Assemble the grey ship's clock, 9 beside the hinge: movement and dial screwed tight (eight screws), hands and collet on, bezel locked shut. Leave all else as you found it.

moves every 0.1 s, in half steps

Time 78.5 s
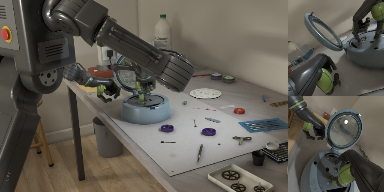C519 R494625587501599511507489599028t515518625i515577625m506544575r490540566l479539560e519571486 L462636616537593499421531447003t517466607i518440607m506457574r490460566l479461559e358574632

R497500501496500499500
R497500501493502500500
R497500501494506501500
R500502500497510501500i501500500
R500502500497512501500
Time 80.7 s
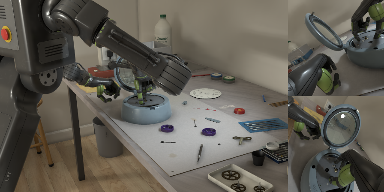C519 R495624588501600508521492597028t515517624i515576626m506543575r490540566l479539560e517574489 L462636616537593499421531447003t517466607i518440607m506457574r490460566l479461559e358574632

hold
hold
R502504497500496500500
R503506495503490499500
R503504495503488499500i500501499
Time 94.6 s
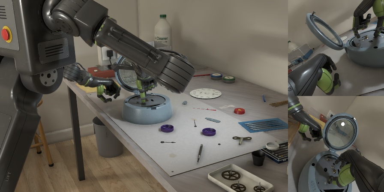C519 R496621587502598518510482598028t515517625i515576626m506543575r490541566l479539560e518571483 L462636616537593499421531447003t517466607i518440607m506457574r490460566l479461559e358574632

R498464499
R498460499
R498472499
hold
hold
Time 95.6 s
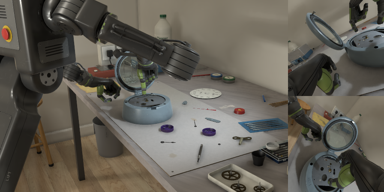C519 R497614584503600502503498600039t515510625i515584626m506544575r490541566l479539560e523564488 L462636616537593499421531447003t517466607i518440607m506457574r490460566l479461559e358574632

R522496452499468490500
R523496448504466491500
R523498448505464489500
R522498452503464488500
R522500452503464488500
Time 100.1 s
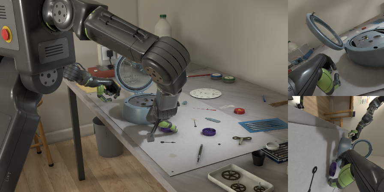C519 R516638547549568554426500567040t515509625i515584626m506544575r490541566l479539560e511554451 L462636616537593499421531447003t517466607i518440607m506457574r490460566l479461559e358574632

R497502501
R497504501
R498504499
R498496499
Rt502500500
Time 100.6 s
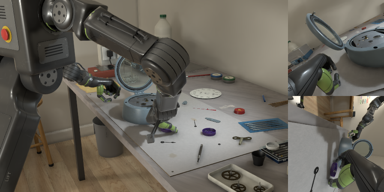C519 R516639547549568554426500567040t514509625i515584625m506544575r490541566l479539560e511554451 L462636616537593499421531447003t517466607i518440607m506457574r490460566l479461559e358574632

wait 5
R498496499
hold
hold
R497498501
hold
Rt500505500i500494500
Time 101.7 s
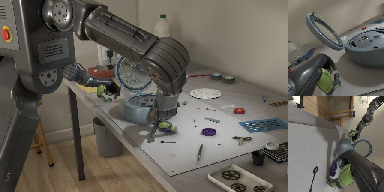C519 R516639547549568554426500567040t515509625i515584625m506544575r490541566l479539560e511554451 L462636616537593499421531447003t517466607i518440607m506457574r490460566l479461559e358574632

Rt500511500i500488500
Rt500511500i500488500
Rt500510500i500494500
Rt500499499
Rt501503499i501492499m500500498r500500498l500500498
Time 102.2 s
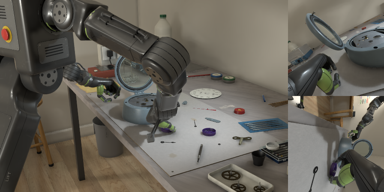C519 R516639547549568554426500567028t515517625i515576626m506543575r490541566l479539560e511554451 L462636616537593499421531447003t517466607i518440607m506457574r490460566l479461559e358574632

Rt501507499i502488498m500500497r500500497l501500497
Rt500509499i501490498m500500497r500500497
Rt500512498i500489498m500500497r500500497l501501497
Rm500500497r500500497
Ri501490498m500500497r500500497l500500498
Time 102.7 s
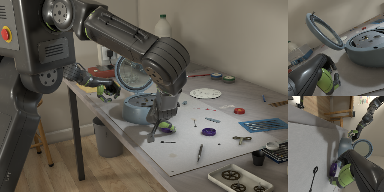C519 R516639547549568554426500567027t515517624i514573625m506543570r490541562l479540556e511554451 L462636616537593499421531447003t517466607i518440607m506457574r490460566l479461559e358574632

Rt501511499m500500497r500500497l500500498
hold
Rm500500497r500501497l500501498
hold
Rm500500497r500501498l500501498
hold
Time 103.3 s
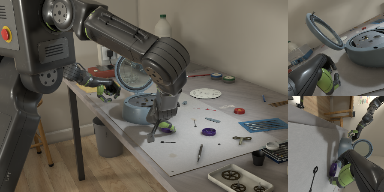C519 R516639547549568554426500567027t515517624i515573625m506544564r490541557l478541552e511554451 L462636616537593499421531447003t517466607i518440607m506457574r490460566l479461559e358574632

R498496499
R498488499m500501499r499501499l500501499
R500478500
R500472500
R498470499497502501500
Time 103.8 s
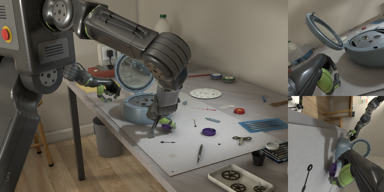C519 R516634547549568554426500567028t515517624i515573625m506545563r490542556l478542551e511551450 L462636616537593499421531447003t517466607i518440607m506457574r490460566l479461559e358574632

R503474499494512506500
R507482500489524512500
R510488499487530516500
R513490499487530516500
R513488499487530516500
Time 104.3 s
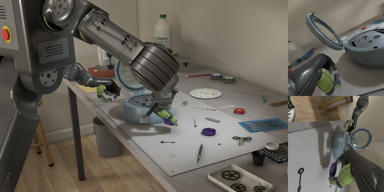C519 R519631546550579535444499583028t515517624i515573625m506545563r490542556l478542551e504556445 L462636616537593499421531447003t517466607i518440607m506457574r490460566l479461559e358574632

R512488501488532518500
R512490501491532518500
R513490502491530518500
R514492500491530518500
R513492499492530519500
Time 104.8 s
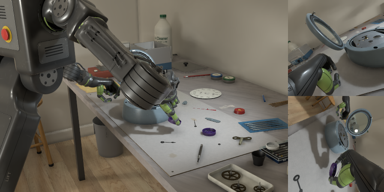C519 R523630545542590513470500595028t515517624i515573625m506545563r490542556l478542551e498566445 L462636616537593499421531447003t517466607i518440607m506457574r490460566l479461559e358574632

R513494499494530520500
R514494497496530521500
R516494498497530519500
R516494498498530521500
R514498497498530521500
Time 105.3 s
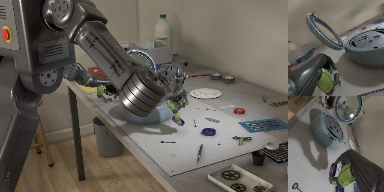C519 R527629544525597501498500600028t515517624i515573625m506545563r490542556l478542551e497572448 L462636616537593499421531447003t517466607i518440607m506457574r490460566l479461559e358574632

R515498496499530519500
R515498496501530520500
R515498496503530521500
R515500496504530519500e486522507
R513502494504530519500t499511498r500501500
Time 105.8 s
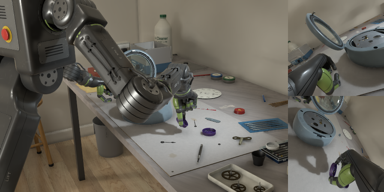C519 R530630543505600499527500596028t515517624i515573625m506545563r490542556l478542551e495577450 L462636616537593499421531447003t517466607i518440607m506457574r490460566l479461559e358574632

R514502493507532519500
R514502493508532517500
R514504493509530518500
R514504493509530518500
R513506492509530518500t501511499
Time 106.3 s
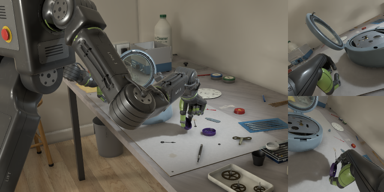C519 R534631542488599508554500584027t514517624i515573625m506545563r490543556l478542551e490581451 L462636616537593499421531447003t517466607i518440607m506457574r490460566l479461559e358574632

R513506492511530517500
R512506493513530516500
R510506492513528516500
R507506493517518518500
R505504496522506522500
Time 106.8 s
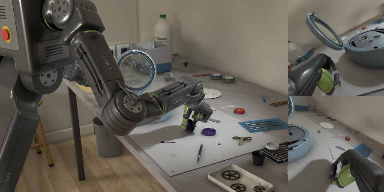C519 R537633540474593526571500571027t514517624i515573625m506545563r490543556l478542551e485585452 L462636616537593499421531447003t517466607i518440607m506457574r490460566l479461559e358574632

R502504497523500523500
R501502498523500523500
R497502498523500523500t502511498
R494500498523500520500
R489500498518500517500
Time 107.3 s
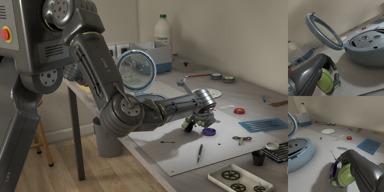C519 R536634541456578545571500571027t515517624i515573625m506545563r490543556l478542551e483587453 L462636616537593499421531447003t517466607i518440607m506457574r490460566l479461559e358574632

R489500495513500513500
R487500494511500512500
R487500494513500513500
R488500492513500513500
R488500492511500512500
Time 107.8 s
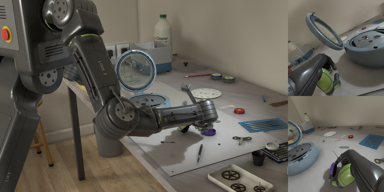C519 R533634539447566553571500571027t515517624i515573625m506545563r490543556l478542551e480590455 L462636616537593499421531447003t517466607i518440607m506457574r490460566l479461559e358574632

R487502494511500512500
R487500494511500512500
R487500494514500512500
R488500492512500511500
R492498497507500507500
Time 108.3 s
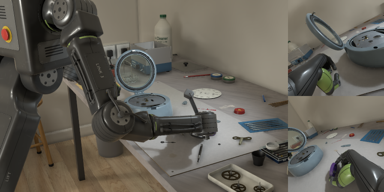C519 R530634538441554560571500571027t515517624i515573625m506545563r490543556l478542551e477593457 L462636616537593499421531447003t517466607i518440607m506457574r490460566l479461559e358574632

R496498499
hold
hold
hold
R495494497504500505500
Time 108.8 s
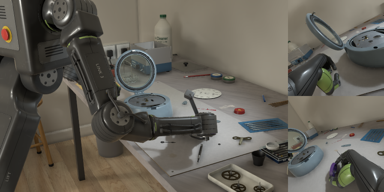C519 R529634538440553560571500571027t515517624i515573625m506545563r490543556l478542551e477593457 L462636616537593499421531447003t517466607i518440607m506457574r490460566l479461559e358574632

R490492493511500509500
R487492494514500512500
R487490494514500512500
R487490494511500512500
R489492495511500512500
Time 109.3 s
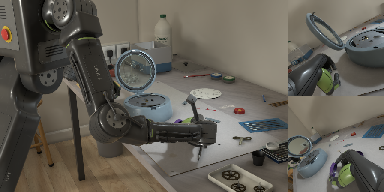C519 R526632536435539565571500571027t515517624i515573625m506545563r490543556l478542551e475595458 L462636616537593499421531447003t517466607i518440607m506457574r490460566l479461559e358574632

R492494497
hold
hold
hold
R496498502509500508500
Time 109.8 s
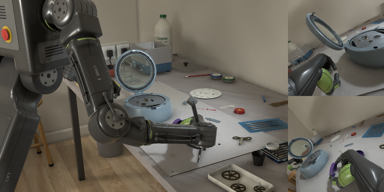C519 R526631536434535566571500571027t515517624i515573625m506545563r490543556l478542551e475595459 L462636616537593499421531447003t517466607i518440607m506457574r490460566l479461559e358574632

R492496504516500516500
R490496508517500518500
R492496509514500514500
R494496506509500508500
R496496502
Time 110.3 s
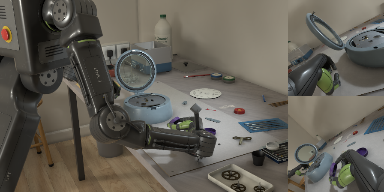C519 R524630538431518570571500571027t515517624i515573625m506545563r490543556l478542551e474598463 L462636616537593499421531447003t517466607i518440607m506457574r490460566l479461559e358574632

hold
hold
hold
R498490499
R500482500497500498500
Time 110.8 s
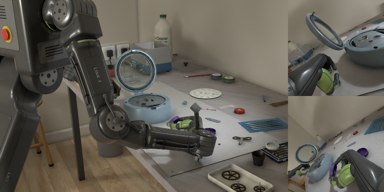C519 R524629538431519570571500571027t515517624i515573625m506545563r490543556l478542551e474598463 L462636616537593499421531447003t517466607i518440607m506457574r490460566l479461559e358574632

R507486500489500488500
R513496502478500478500
R515502503474500473500
R517502504474500473500
R517502504473500472500
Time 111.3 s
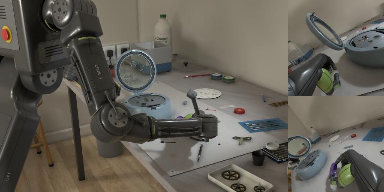C519 R529630538437546563571500571027t515517624i515573625m506545563r490543556l478542551e476594458 L462636616537593499421531447003t517466607i518440607m506457574r490460566l479461559e358574632

R517500504473500472500
R519498508473500472500e523474477
R518496512474500473500
R518492512474500473500
R517492511473500472500
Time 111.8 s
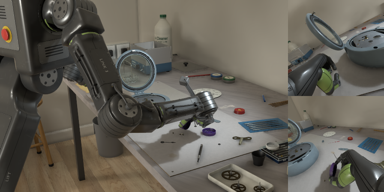C519 R535631540453575547571500571027t515517624i515573625m506545563r490543556l478542551e482588452 L462636616537593499421531447003t517466607i518440607m506457574r490460566l479461559e358574632

R511492509473500472500
R504492505474500473500
R499496502474500473500
R497502501473500472500
R495504504476494474500
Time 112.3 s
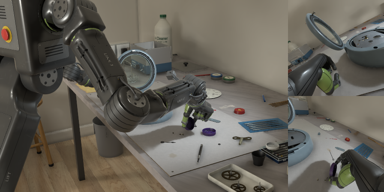C519 R537631540474593526570500571027t515517624i515573625m506545563r490543556l478542551e487582449 L462636616537593499421531447003t517466607i518440607m506457574r490460566l479461559e358574632

R491504506479486477500
R487498508483478479500
R483492508485472483500
R482490505488470482500
R483490508489468481500t500510499
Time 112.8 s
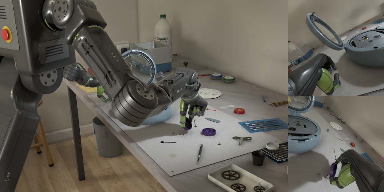C519 R534631542489599507552499585027t515517624i515573625m506545563r490543556l478542551e492579450 L462636616537593499421531447003t517466607i518440607m506457574r490460566l479461559e358574632

R483490508491468482500
R481492507491470482500
R479494506493470481500
R481492507494468479500
R479494506494468479500
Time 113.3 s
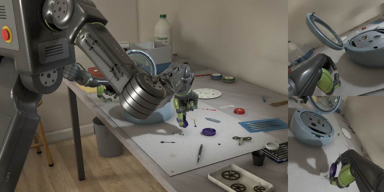C519 R530629543507600499524499597028t515516624i515573625m506545563r490543556l478542551e497574449 L462636616537593499421531447003t517466607i518440607m506457574r490460566l479461559e358574632

R481494504496470478500
R481496504497470479500
R481496504499470480500
R481496504500468478500
R482498502500468478500
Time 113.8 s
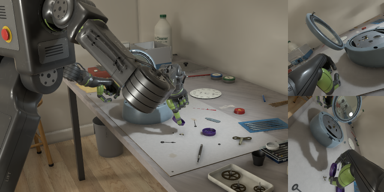C519 R526629545527596502495500600028t515516624i515573625m506545563r490543556l478542551e499570448 L462636616537593499421531447003t517466607i518440607m506457574r490460566l479461559e358574632

R482500502502470479500
R482502502504470479500
R480502501506470480500
R481502499506470480500
R483502501506470480500
